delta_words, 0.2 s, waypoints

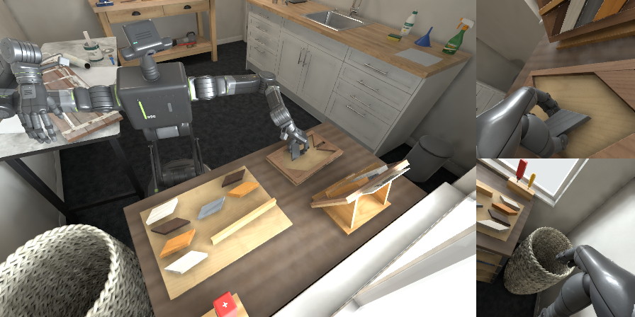R -578 479 571, 0 100 0, 26 0 -97, 96, tips 15 -12 123, 21 106 124, 4 106 125, -13 107 122, -28 104 102. L 301 769 768, 2 100 3, -99 1 12, 37, tips 15 -21 124, 23 -73 125, 6 -73 125, -10 -42 56, -22 -42 51. Base. Camera 794, 2 73 68, 100 -3 0

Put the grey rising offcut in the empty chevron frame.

R away 1 L left 18 up 50 near 14 tipnear 1 open 18t500510500i500491500m500491500r500500503l500501503 B501500500
